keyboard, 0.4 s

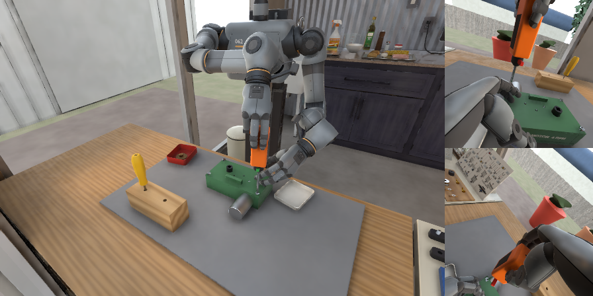R 84 294 512, 0 100 0, -22 0 -97, 36, tips 21 19 123, 26 72 125, 6 71 124, -14 43 56. L 115 462 599, -75 61 26, 33 1 94, 79, tips 17 1 124, 28 -95 125, 6 -94 124, -13 -40 66. Camera 548, -2 53 85, 100 4 0

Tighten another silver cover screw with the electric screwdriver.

R> d1 r3 q11 x15 thumb -2 -1 1 index 0 -1 0 middle -1 1 1 L> middle 0 -1 1
